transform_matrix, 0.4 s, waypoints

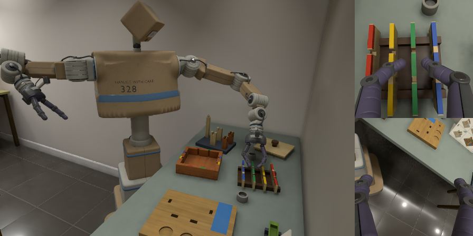R 228 -368 312, 46 58 -67, 89 -33 32, 126, tips 0 -74 146, 0 74 147. L 456 413 74, 49 -35 -80, -58 -82 0, 23, tips 0 20 146, 0 -20 147. Base. Camera 1152 -219 596, -88 34 -33, 35 94 1
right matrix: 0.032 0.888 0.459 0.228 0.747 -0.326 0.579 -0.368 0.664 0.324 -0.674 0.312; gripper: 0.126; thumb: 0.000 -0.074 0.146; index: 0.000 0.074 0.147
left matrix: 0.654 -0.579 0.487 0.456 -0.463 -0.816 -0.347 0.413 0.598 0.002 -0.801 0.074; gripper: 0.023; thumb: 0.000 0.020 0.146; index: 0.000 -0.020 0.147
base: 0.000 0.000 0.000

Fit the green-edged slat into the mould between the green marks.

right matrix: 0.031 0.888 0.459 0.228 0.747 -0.326 0.579 -0.368 0.664 0.325 -0.674 0.312
left matrix: 0.658 -0.579 0.482 0.457 -0.465 -0.815 -0.345 0.412 0.593 0.002 -0.806 0.044; gripper: 0.006; thumb: 0.000 0.010 0.146; index: 0.000 -0.012 0.147
